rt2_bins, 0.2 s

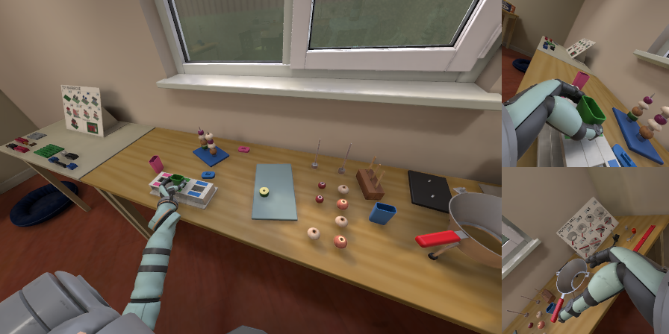R 339 -406 343, 64 72 -29, 64 -70 -31, 81, tips 13 -10 103, 18 89 104, 3 90 105. L 432 570 72, 97 13 -22, 14 -99 -1, 47, tips 13 -14 104, 18 -75 107, 4 -72 105. Base. Head 29 33. Camera 159 43 562, 62 41 -67, 48 -87 -8

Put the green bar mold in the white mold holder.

0 128 128 128 128 128 128 0 128 128 128 128 128 128 128 128 128 128 128 127 128 128 128 151 128 128 128 128 128 128 128 128 128 128 128 128 128 128
